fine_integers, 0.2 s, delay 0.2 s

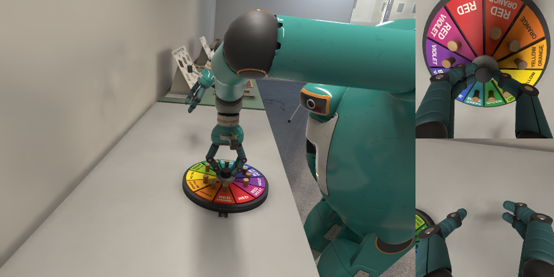R 515 -280 150, 47 9 -88, 19 -98 0, 63, tips 0 -41 145, 12 40 146, -12 40 146. L 365 8 53, -4 -1 -100, 98 21 -4, 25, tips 0 21 145, 12 -21 146, -12 -21 147. Base. Camera 377 701 460, 6 -91 -41, -99 -9 5
51478,-28041,15030,-29859,-2830,-7564,6314,0,-4068,14535,1151,3960,14636,-1152,3951,14636,36529,772,5323,-19589,-24223,510,2455,0,2080,14537,1152,-2087,14634,-1151,-2082,14690,0,0,0

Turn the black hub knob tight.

51451,-28027,14948,-29864,-2832,-7545,6289,0,-4127,14534,1152,3969,14634,-1151,4047,14640,36517,689,5286,-28464,-12458,505,935,0,986,14139,1152,-1265,14430,-1152,-1267,14475,-10,-15,0
